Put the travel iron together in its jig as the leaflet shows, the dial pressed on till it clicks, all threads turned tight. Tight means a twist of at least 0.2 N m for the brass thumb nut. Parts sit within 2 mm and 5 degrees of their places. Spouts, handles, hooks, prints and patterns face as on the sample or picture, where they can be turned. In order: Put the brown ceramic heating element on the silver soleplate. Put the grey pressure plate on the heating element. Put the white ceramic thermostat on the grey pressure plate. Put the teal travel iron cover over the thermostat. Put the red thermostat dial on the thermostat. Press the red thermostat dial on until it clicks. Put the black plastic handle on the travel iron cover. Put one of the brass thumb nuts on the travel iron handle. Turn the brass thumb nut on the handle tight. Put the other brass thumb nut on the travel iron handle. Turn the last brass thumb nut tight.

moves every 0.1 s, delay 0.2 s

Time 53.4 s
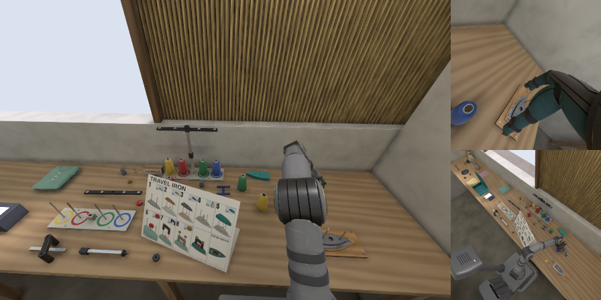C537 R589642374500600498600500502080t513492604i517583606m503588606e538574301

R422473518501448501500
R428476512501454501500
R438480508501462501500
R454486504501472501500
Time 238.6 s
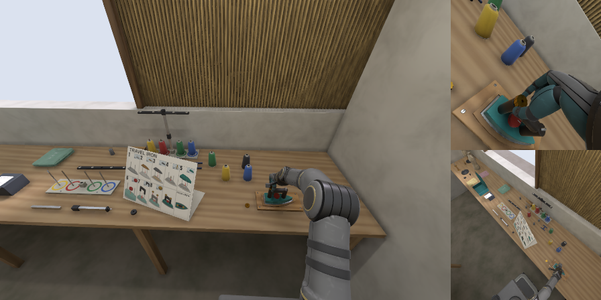C536 R563669399500600500496500600013t513521605i512557606m505537562e560579308

Rt501510497i502489496m500500497
Rt501514497i502486496
Ri502487496m500500497
Rm500500497
hold
Rm500500497
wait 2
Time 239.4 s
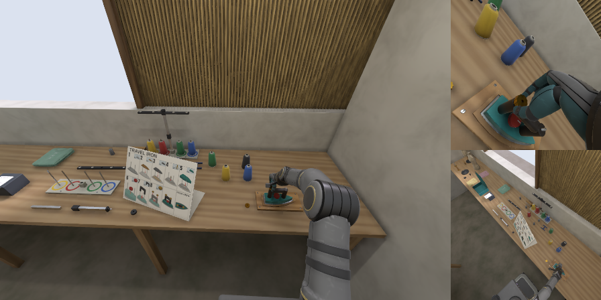C536 R563669399500600500496500600011t513522604i513555605m506537557e560579308

R500501499t502518494i503482493m500500498
Rt504533484i507468483
R500501498t507546469i510457467
Rt507547468i511456465m500501499
R500500498i512455465m500501499
R500500498t508544469i512454464
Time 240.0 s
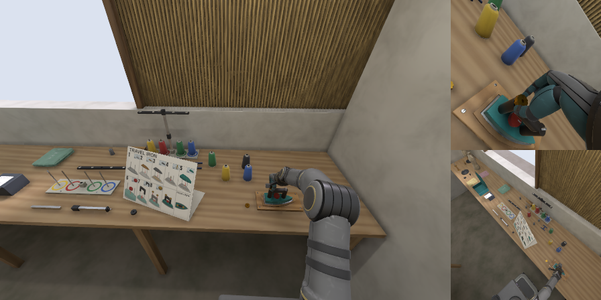C536 R563669398500600500496500600009t513525604i513555605m506537554e560579308

Rt507543471m500500499
Rt507541472i512451463
hold
R501500500
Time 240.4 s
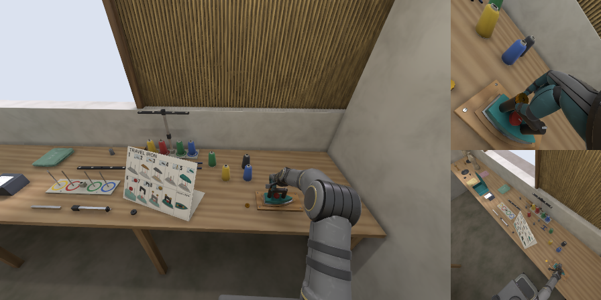C536 R563669398500600500496500600007t513528603i512558605m506538553e560578307

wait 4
R501499500
hold
hold
R501499500500503500500
R500499499500507500500
R500500499500510500500
R500500499500511500500
R500499500500511500500
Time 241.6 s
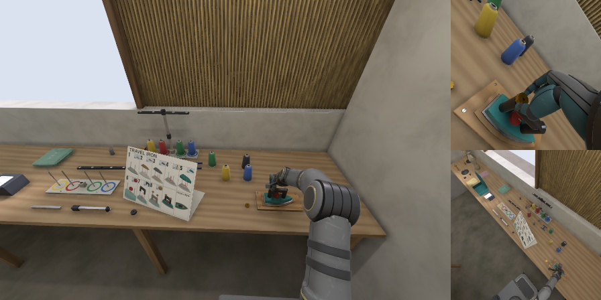C536 R564669398500600500498500600007t513528603i513558605m506538553e559578307

R501499500500511500500
R501499500499511500500
R501499499499512500500
R501500499500512500500
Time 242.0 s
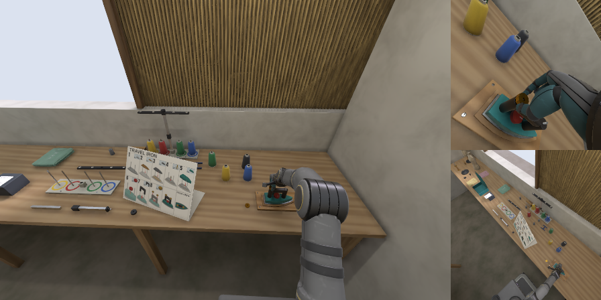C536 R563669398500600500510500600007t511528603i513559605m506538553e553577308

R501500499500512500500
R501500499500512500500
R501499500500511500500
R501500500500511500500
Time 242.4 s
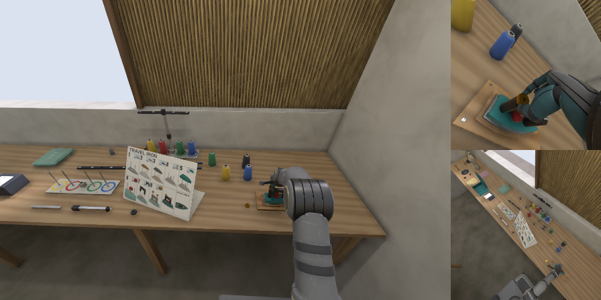C536 R563669398500600500522500598007t508529602i514559605m506538553e547577309

R501499500500511499500t515540473i511450463
hold
hold
R501499499499503500500
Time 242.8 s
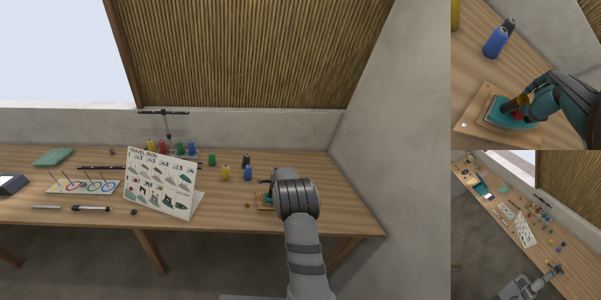C536 R563669398500600500533500594006t506529602i514558605m506538553e541578310

Rt516540472i511451463
hold
hold
hold
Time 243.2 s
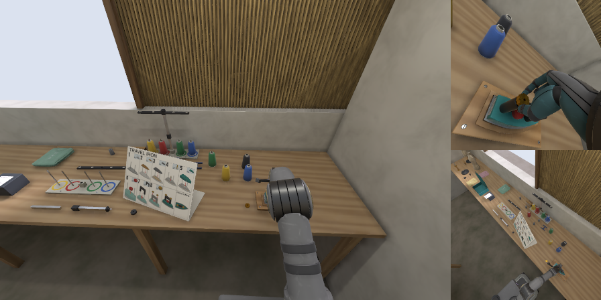C536 R563669398500600500537500593007t507529602i514558605m506538553e538578310

R501500499500504500500
R501500499500507500500t515541471i512451464
R500500499500510500500
R500499499500511500500
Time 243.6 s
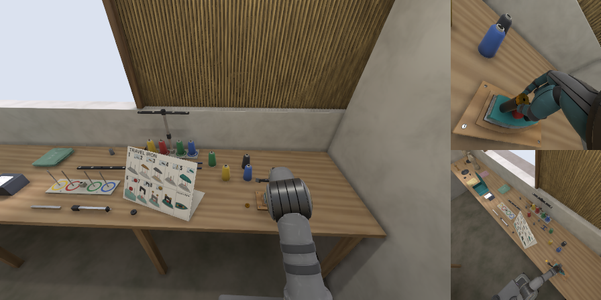C536 R563669398500600500537500593007t509528603i514558605m506538553e538579310

R500499499500511500500
R500499500500511500500
hold
hold
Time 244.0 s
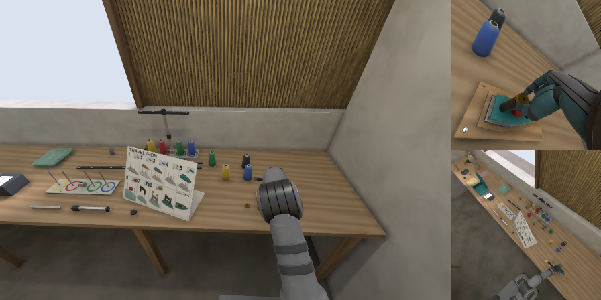C536 R563669398500600500546500589007t511528603i513558604m506538553e533580310

R501499499
R501499499500502500500
hold
hold
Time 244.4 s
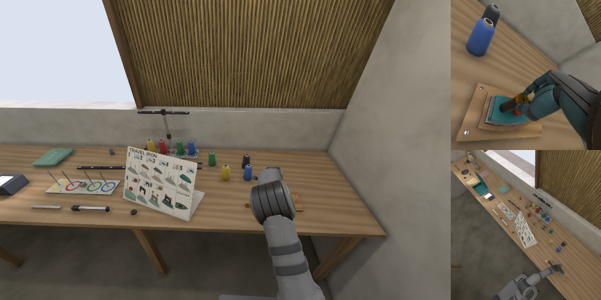C536 R563669398500600500552500586007t511528603i513558604m506538553e530582311

hold
R501499499500504500500
R501499499500507500500
R501499499500510500500
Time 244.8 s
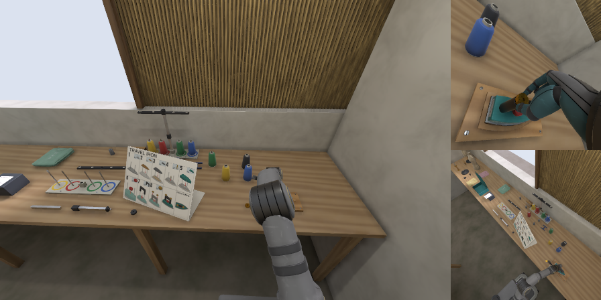C536 R563669398500600500552500585007t511528603i513558604m506538553e530582311

R501499500500511500500
R501499500500511500500
R500499500500511500500t514541470i514451465
hold
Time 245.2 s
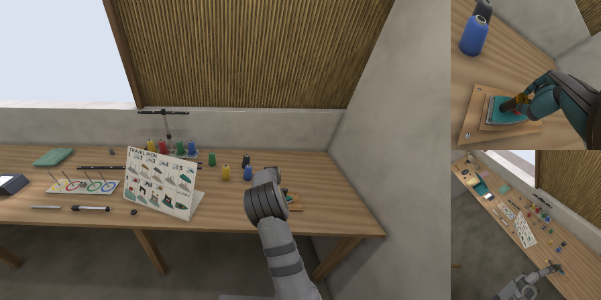C536 R563669398500600500560500580007t511528603i513558604m506538553e527584311

hold
hold
hold
hold
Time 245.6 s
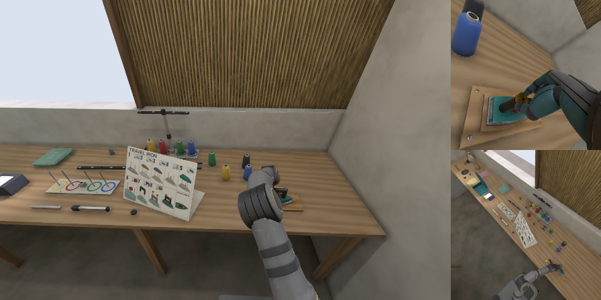C536 R563669398500600500565500576008t514528603i512558604m506538553e524586311

R501499499500505500500
R500499499500508500500
hold
Rt510541470
hold
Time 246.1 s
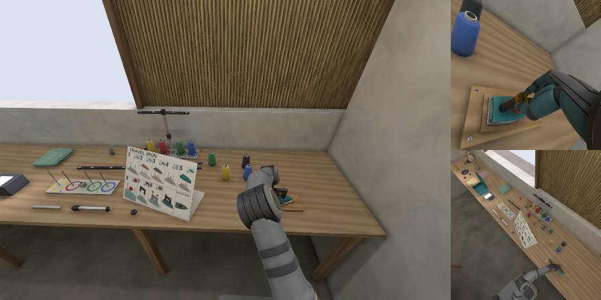C536 R563669398500600500567500574008t515528603i512558604m506538553e522587311

hold
R501499500
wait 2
Rt508530484i510457477
Rt503512496i503483495
Rt500499500i500501500
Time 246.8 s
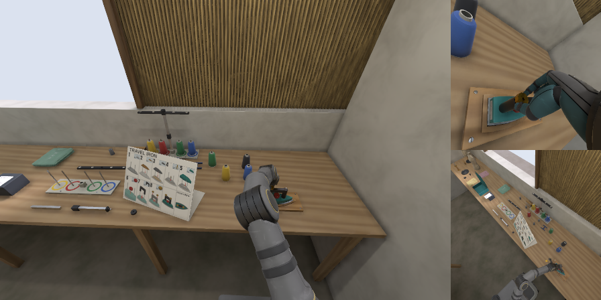C536 R563669398500600500570500572008t514528603i512558604m506538553e522588311

Ri500503500
Rt501500499i499504500
Rt501500499i499503500
Rt501494500i500506500m500500501
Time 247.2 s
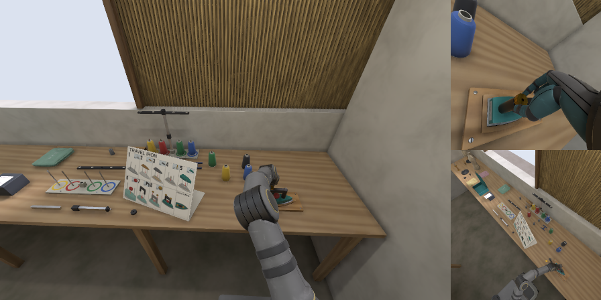C536 R563668398500600500570500571012t513524604i513559605m506538553e522588311

Rt500484500i500511500m500499505
Rt499479501i500516501m500500505
Rt499482501i500518500m500500505
Rt499481501i501517499m500500505
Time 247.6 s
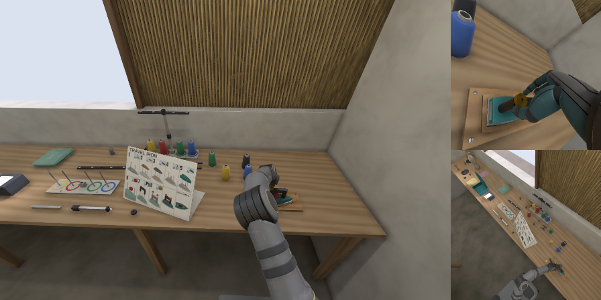C536 R563668398500600500570500571020t514519603i512566605m506537554e521588311

Rt500487500i501511498
Rt500491499
Rt500494498m499500502
Rt500496499i500501500
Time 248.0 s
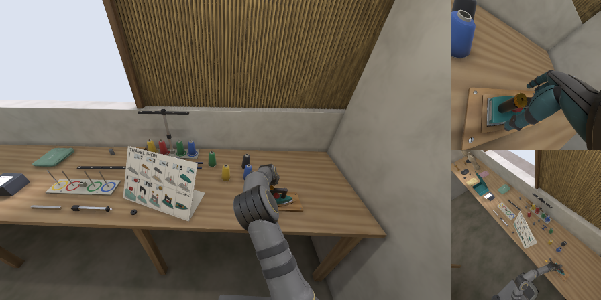C536 R563668398500600500570500571054t513495605i513587605m506537561e521588311

hold
hold
hold
R499490500t500508501i500497501
R496478501500497500500t500512501i500491501
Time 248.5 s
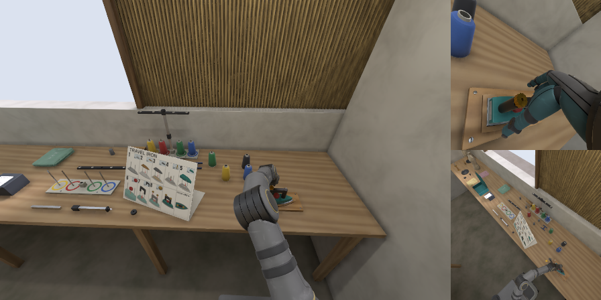C536 R563668398500600500570500571061t513489603i513589604m505537563e521588311

R488466503500485500500t500513501i500489501
R479461504499472500500t500512500i500488500
R470466502499459501500t500506500i500488500
R463475499500452501500t500515499i500485500m500500499
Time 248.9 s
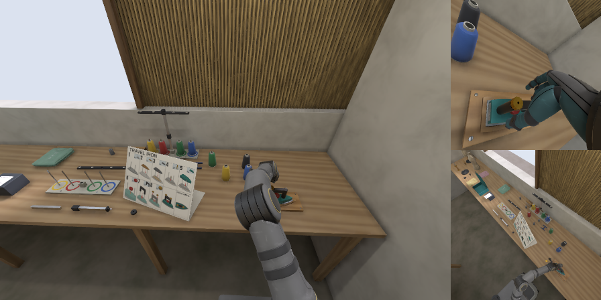C536 R561662399500600500566500576044t513501605i513579605m505537563e522585310

R459486495500447501500t500504500i500498500m501500500
R457497492501446500500t500509500i500492500
R459515489501449500500t500498500i500502500
R461533487501455501500
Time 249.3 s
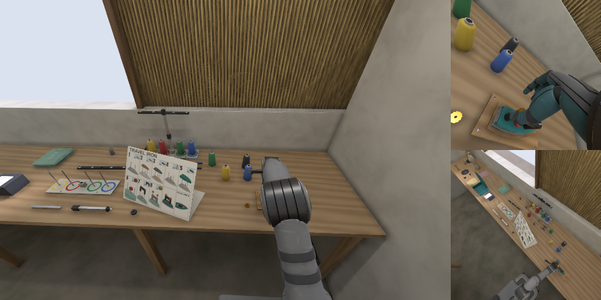C536 R550655398500600499522501598028t513512604i513568605m505537562e533573305

R467554486501462501500
R473567485501468502500
R480570486500475502500
R485562488500481502500
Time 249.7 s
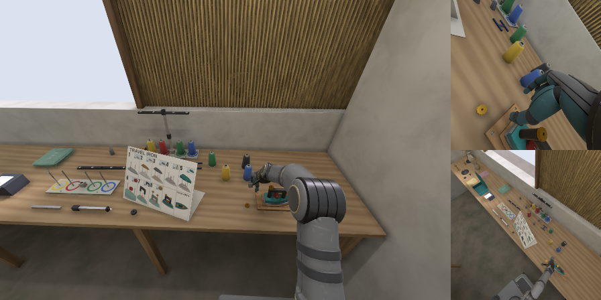C536 R538665394501600499475501597029t513511604i513568605m506537563e549572305

R490548493500488501500
R494536495
R497522498
R499512499
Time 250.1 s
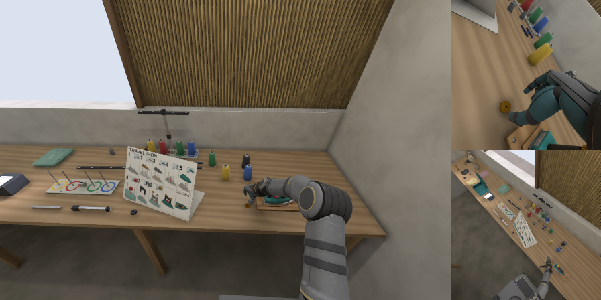C536 R534683391500600499456501590030t513510604i513568605m506537563e560584311

hold
hold
hold
hold
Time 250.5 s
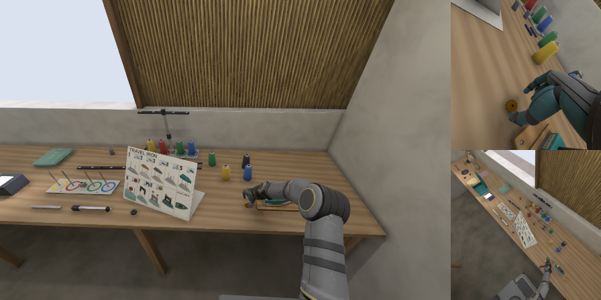C536 R533687391500600500455500589030t513510604i513568605m506537563e561587313

hold
hold
R500502500
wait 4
R501502500500498500500
R501504500500495500500
R501506500501492500500
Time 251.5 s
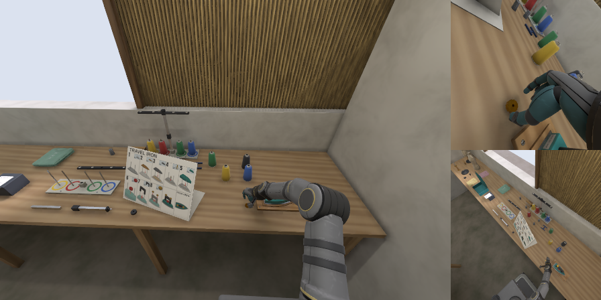C536 R533687391500600499455500589030t513510604i513568605m506537563e561588313

R501508500501491500500
R501508500501490500500
R501508500500490500500
R501508500500491500500
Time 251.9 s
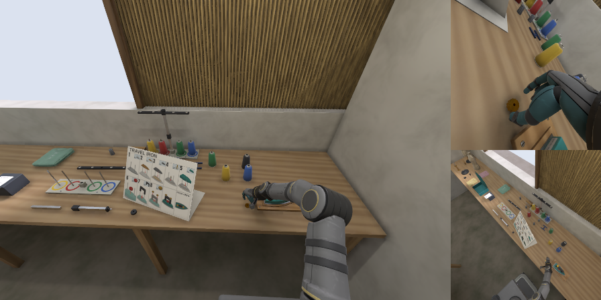C536 R533689391500600500448500585030t513510604i513568605m506537563e564590313

R501508500
R501508500500496501500
R501509500
R500508500
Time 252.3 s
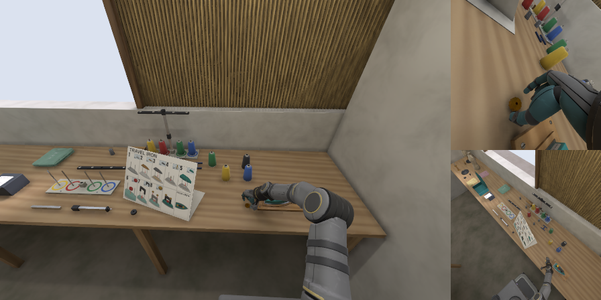C536 R533691391500600500441500581030t513510604i513568605m506537563e566593314

R500509500
R500508500
R500508500
R500507500
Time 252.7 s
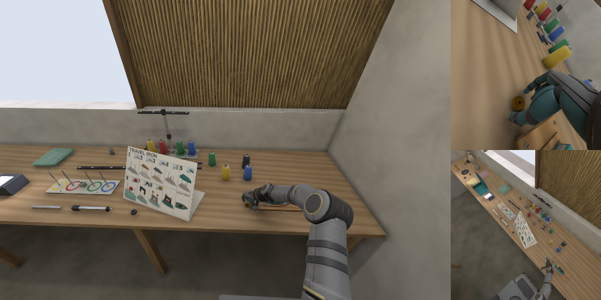C536 R533693391499600500440500580030t513510604i513568605m506537563e568596314

hold
hold
hold
hold
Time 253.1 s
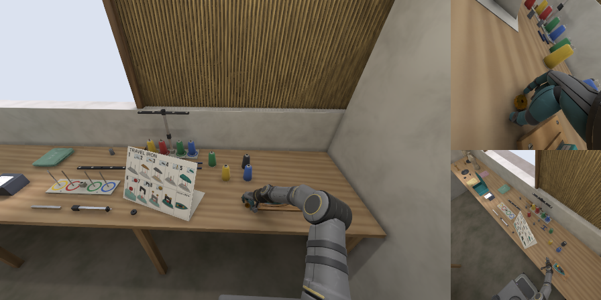C536 R533695391499600500440500580030t513510604i513568605m506537563e568597315

Rt500506500i500495500
hold
Ri500495500
Rt500504500i500495500
Rt500504500i500495500
Ri500495500
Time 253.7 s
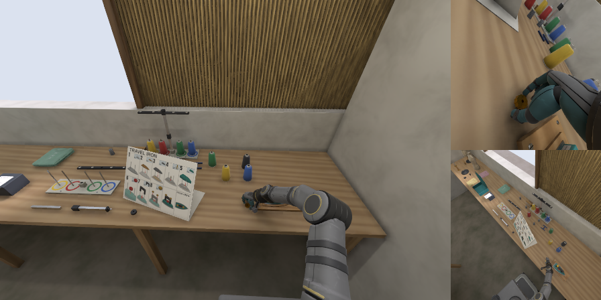C536 R533695391499600500440500580022t513515604i513563605m506537563e568597315

Rt500503500i500495500
Rt500504500i500495500
Ri500495500
Rt499504500i500495500
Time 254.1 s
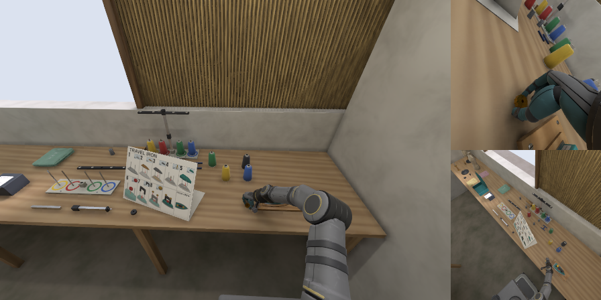C536 R533695391499600500440500580015t513519604i513558605m506537563e568597315

Rt499501499i500497499
Rt500507499i501493498m500500498
Rt501512497i502488496m500500497
Rt502514497i502488496
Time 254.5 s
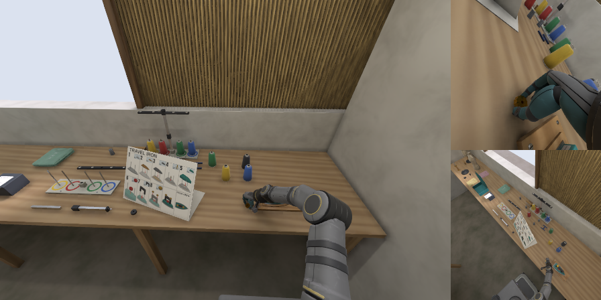C536 R533695391499600500440500580013t512520604i513555605m506537563e568597315

Rt502514496i502487496m500500497
hold
R501495500m500500497
R501484500
R500468500
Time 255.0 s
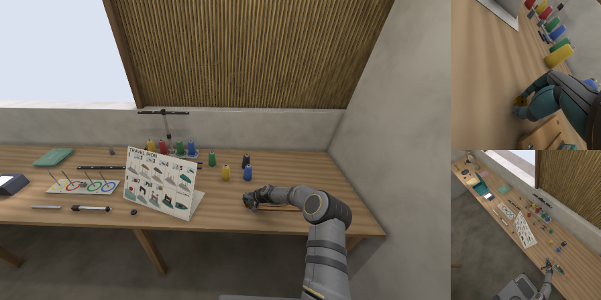C536 R533695391499600500440500580011t513522604i513554605m506537559e568597315

R500452499t501513497m500500497
R501438500
R503427500
R508421502500501500500m500500498
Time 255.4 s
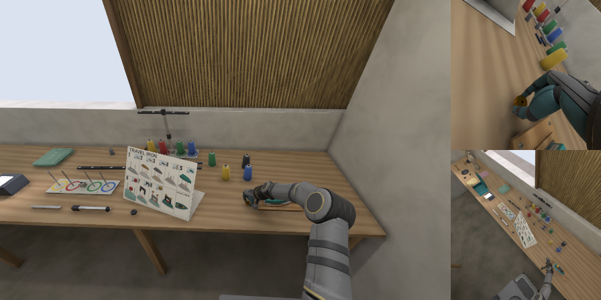C536 R533687391499600500440499580011t513522604i513554605m506537556e567592313

R515420503500503500500
R530430507500507500500
R549449511500513500500
R566469515500517500500
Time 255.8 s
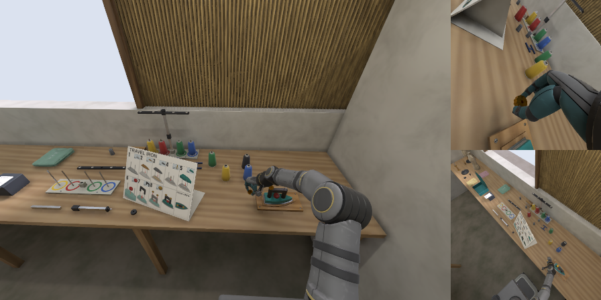C536 R535664391500600501440499580011t513522604i513554605m506537553e564578306

R578486515500520500500
R583496514500521500500
R585504510500521500500
R577512507500519500500
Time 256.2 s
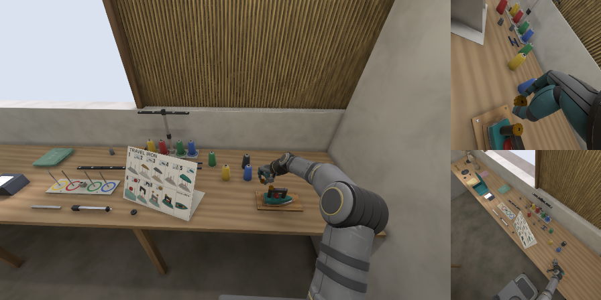C536 R552651395500600501453499588011t513522604i513554605m506537553e566573301

R563521503500516500500
R544527501500511500500
R525528500
R512522500
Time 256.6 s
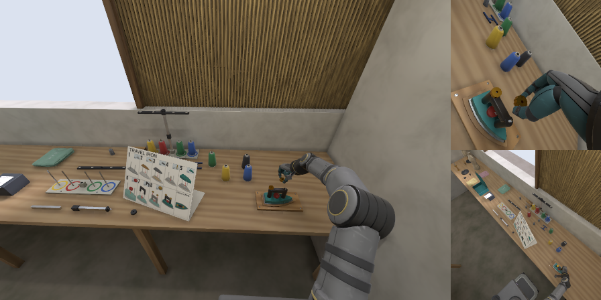C536 R576653398499600500472499596011t513522604i513554605m506537553e571578302

R504514500
hold
hold
hold
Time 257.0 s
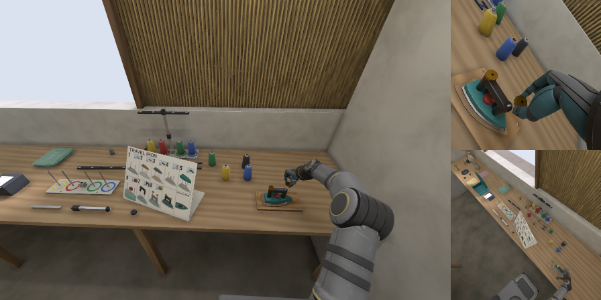C536 R582660397499600500478499597011t513522604i513554605m506537553e574582303

hold
R499502500
R499503500
R499505500
R499507500
R499508501500500499500
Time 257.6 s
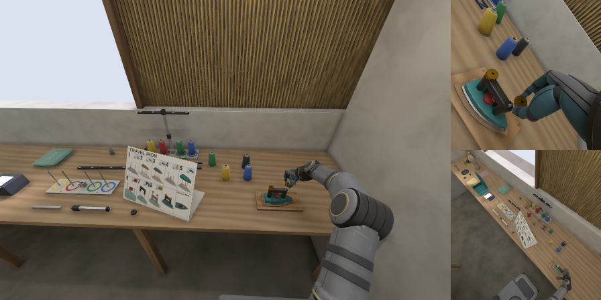C536 R582661398499600501478499597011t513522604i513554605m506537553e574582303

R499508501
R499507501
R499507500
R499507500
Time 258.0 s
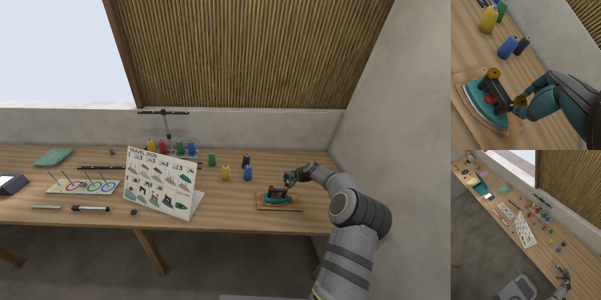C536 R582663398500600501478499597011t513522604i513554605m506537553e574583304

R499508500
R500507500
R500507500
R500506500
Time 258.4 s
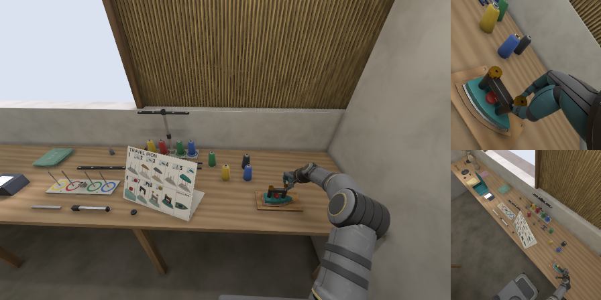C536 R581665398500600501478500597011t513522604i513554605m506537553e574583304

R500506500
R500506500
R500505500
R500505500
